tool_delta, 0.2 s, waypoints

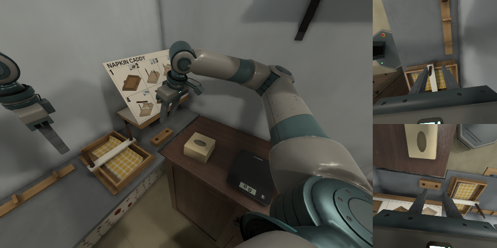R -81 331 468, -27 95 19, -58 0 -82, 50. L -427 337 307, -3 100 2, -81 -4 58, 44. Base. Camera 529, 0 62 79, 100 0 0

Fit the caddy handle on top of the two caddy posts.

R500500500500500500500 L575513501501501500500 B500500500
